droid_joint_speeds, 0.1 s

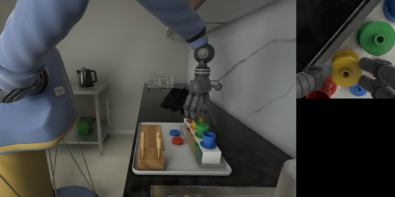R joints 129 32 -127 98 -71 29 -63, 800 -240 973, -1 0 -100, -84 -54 1, 40, tips 0 -33 176, 15 29 178, -15 30 178. Torso joints 530. Base. Camera 525 -839 1219, 9 96 -26, 100 -9 1

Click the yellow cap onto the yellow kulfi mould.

[0.01, 0.00, 0.01, 0.01, -0.01, 0.00, 0.01, 0.74, 0.000, -0.036, 0.005, 0.000, 0.031, 0.005, 0.000, 0.030, 0.005, 0.000, 0.000, 0.000, 0.00]
